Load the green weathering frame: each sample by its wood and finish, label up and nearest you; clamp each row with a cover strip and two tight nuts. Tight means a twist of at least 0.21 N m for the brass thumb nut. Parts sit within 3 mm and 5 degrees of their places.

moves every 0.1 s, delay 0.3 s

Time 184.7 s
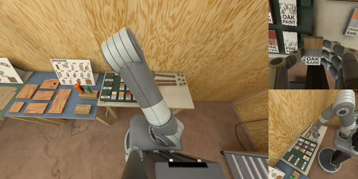C560 R518697356500600500600500498045t500465675i530533678m500533678r470534678e490547306

R451500519
R452500518i500492498
R452500519t500513497r500493499
R452500519m500494499
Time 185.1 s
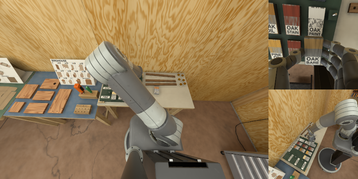C560 R496697364501600500600499498045t500465676i530533678m500533678r470533678e478553301

R452500519500501501500
R453500518t500512497e481521496
R453500519i500493498e482523497
R452502518e485523501
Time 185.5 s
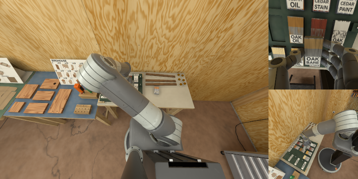C560 R478697372500600500600500497045t500465676i530533678m500533678r470534678e470561299

R455504518r500494499e487523504
R463510515e489523506
R474517510501501501500e492521508
R486518506
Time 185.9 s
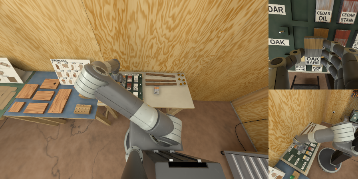C560 R455698381500600499600499497045t500465676i530533678m500533678r470534678e462572299

R496514503
R501508501
hold
R500500499500500500500
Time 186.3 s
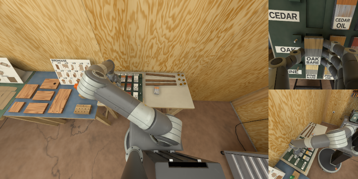C560 R449705383500600500600500496045t500465676i530533678m500533678r470534678e459580302

hold
hold
R501502500
R501504499
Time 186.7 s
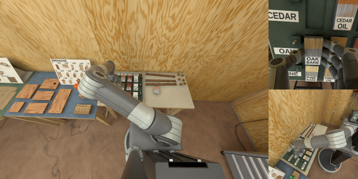C560 R449706383500600500600500496045t500465676i530533678m500533678r470534678e459580303

R500505499
R500505500500501500500
R500505500
R500505500
